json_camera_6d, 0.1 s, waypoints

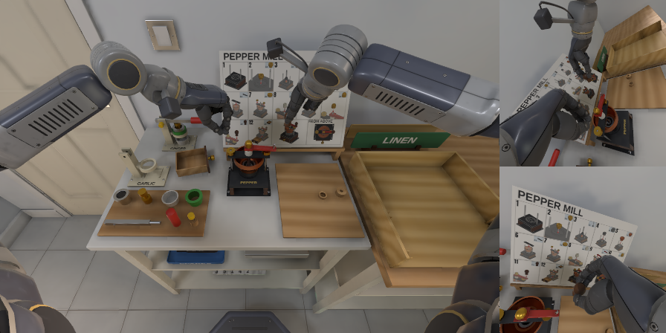R 108 -137 555, -26 55 79, 37 -70 61, 19, tips 15 28 125, 23 62 126, 6 62 125, -10 43 56, -22 42 51. L -67 -91 508, 18 56 81, -80 56 -21, 0, tips 15 -41 124, 23 -50 125, 6 -50 125, -10 -41 60, -21 -41 55. Base. Head 0 49. Camera 579, 0 -66 -75
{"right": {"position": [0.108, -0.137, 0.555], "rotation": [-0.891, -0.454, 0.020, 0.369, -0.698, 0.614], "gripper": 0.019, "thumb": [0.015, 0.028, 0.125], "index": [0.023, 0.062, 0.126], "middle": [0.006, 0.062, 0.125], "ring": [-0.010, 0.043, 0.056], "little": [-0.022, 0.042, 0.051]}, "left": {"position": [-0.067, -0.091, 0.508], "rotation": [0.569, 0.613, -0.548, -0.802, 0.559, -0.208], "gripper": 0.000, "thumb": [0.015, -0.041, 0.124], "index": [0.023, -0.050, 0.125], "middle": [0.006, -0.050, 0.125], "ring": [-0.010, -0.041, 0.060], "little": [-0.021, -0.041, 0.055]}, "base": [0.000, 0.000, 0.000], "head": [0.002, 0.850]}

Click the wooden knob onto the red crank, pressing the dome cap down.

{"right": {"position": [0.096, -0.129, 0.553], "rotation": [-0.931, -0.357, -0.078, 0.228, -0.734, 0.640], "gripper": 0.004, "thumb": [0.016, 0.044, 0.120], "index": [0.022, 0.051, 0.122], "middle": [0.006, 0.056, 0.123], "ring": [-0.010, 0.044, 0.055], "little": [-0.021, 0.041, 0.052]}, "left": {"position": [-0.023, -0.100, 0.533], "rotation": [0.534, 0.635, -0.559, -0.842, 0.460, -0.281], "gripper": 0.000, "thumb": [0.015, -0.045, 0.123], "index": [0.023, -0.048, 0.124], "middle": [0.006, -0.049, 0.124], "ring": [-0.010, -0.042, 0.060], "little": [-0.021, -0.040, 0.055]}, "base": [0.000, 0.000, 0.000], "head": [0.005, 0.849]}
